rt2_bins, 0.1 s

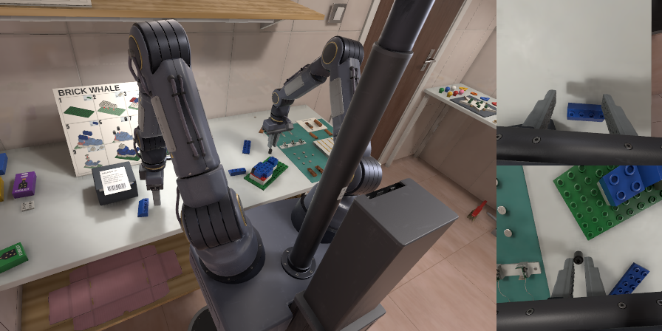R 516 -275 853, 0 0 -100, -1 100 0, 13. L 393 245 854, 0 0 -100, -96 28 0, 60. Base. Camera -280 375 1551, 64 -44 -63, -47 -87 13

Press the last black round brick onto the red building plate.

0 128 128 128 128 128 128 224 128 138 127 128 128 128 115 128 128 128
